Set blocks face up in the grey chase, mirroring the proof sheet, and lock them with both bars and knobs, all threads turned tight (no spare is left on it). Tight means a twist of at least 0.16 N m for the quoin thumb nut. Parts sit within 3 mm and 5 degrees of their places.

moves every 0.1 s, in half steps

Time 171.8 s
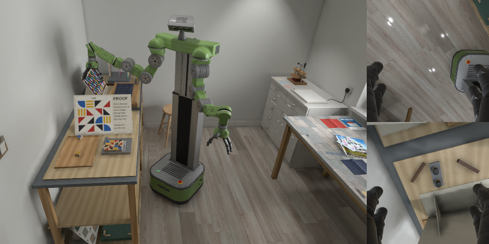C529 R328688748496599484600502490127t518426647i518574647m482574646r482426647e401654750 L574730590500600500416501555126t518574647i518426647m482426647r482574647e551691658

B489493500
B495497500
hold
hold
hold
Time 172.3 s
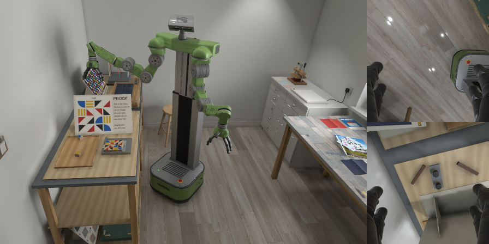C529 R328688749496599484600502490127t518426647i518574647m482574646r482426647e401654753 L574731591500600500416500555126t518574647i518426647m482426647r482574647e552691661

hold
hold
hold
R502498502
hold
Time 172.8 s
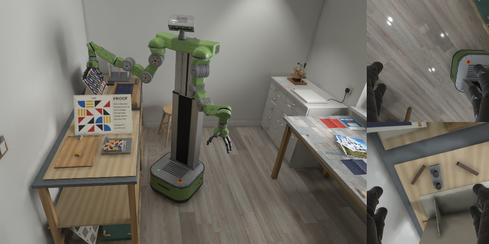C529 R328688750496599484600502490127t518426647i518574647m482574646r482426647e401654753 L574731592500600500416500555126t518574647i518426647m482426647r482574647e551691661

hold
R499510496502494502500
R495524493505486503500
R488538490507480505500
R484548489512476508500
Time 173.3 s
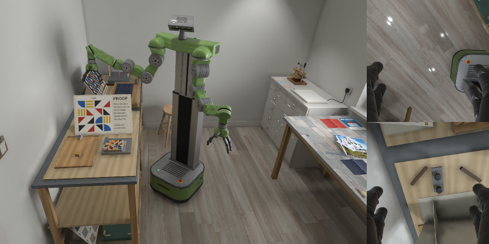C529 R325694748495599488600505502127t518426647i518574647m482574646r482426647e401658752 L574731592500600500416500555126t518574647i518426647m482426647r482574647e551691661

R484554487512472508500
R486554486510472509500
R488548488509476507500
R490542489507478505500
R487548486507474505500
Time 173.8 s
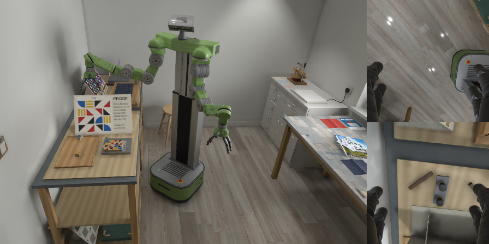C529 R321708744492600495596509527127t518426647i518574647m482574646r482426647e400667748 L574731591500600500416500555126t518574647i518426647m482426647r482574647e551691661

R483562485507470503500
R477578482506462499500
R472588476506456497500
R470590479503456495500
R473580482501460494500
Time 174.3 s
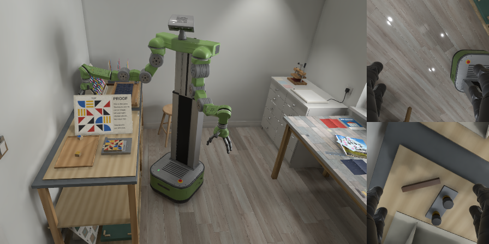C529 R314731739498600498579503561127t518426647i518574647m482574646r482426647e394673745 L574731591500600500416500555126t518574647i518426647m482426647r482574647e552691661

R480556487501470496500
R487538492502480500500
R489530496502484500500
R489528496502484500500
R491516497502490502500
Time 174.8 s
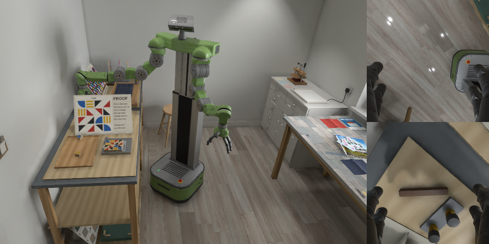C529 R310742737501600500566500575127t518426647i518574647m482574646r482426647e386671743 L574731592500600500416500555126t518574647i518426647m482426647r482574647e552691661

hold
hold
hold
hold
hold
hold
